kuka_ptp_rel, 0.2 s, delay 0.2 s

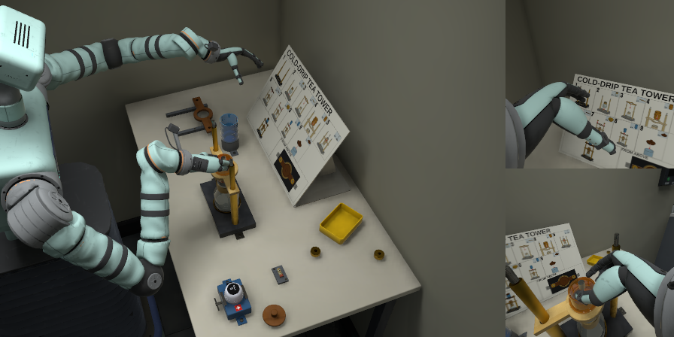R joints 37 18 -31 130 30 -120 147, 507 -74 978, 57 53 -62, 69 -73 1, 18, tips 13 18 104, 13 61 105, 6 37 62. L joints 61 49 -32 95 56 -74 122, 678 175 1039, 45 -62 -64, -81 -59 0, 81, tips 13 11 103, 18 -89 104, 3 -89 105. Torso joints 222. Base. Camera 272 -1002 2012, 22 63 -75, 94 -34 -1

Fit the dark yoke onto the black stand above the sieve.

R: PTP_REL {A1 -2.65, A2 -4.95, A3 0.61, A4 2.72, A5 -3.43, A6 -8.60, A7 2.44}
R: GRIP(17.3)
L: GRIP(80.5)
